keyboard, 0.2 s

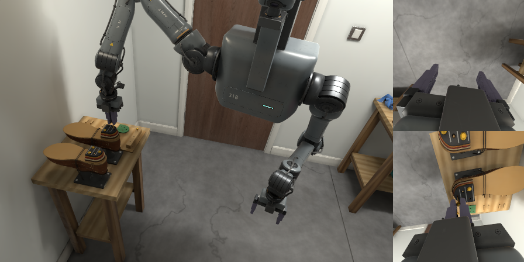R -299 774 926, 0 100 0, -99 0 17, 11. L 364 936 601, 0 100 0, -92 0 39, 94. Base. Camera 1014, 6 65 76, 100 -9 0

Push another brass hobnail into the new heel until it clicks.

R> f4 x11
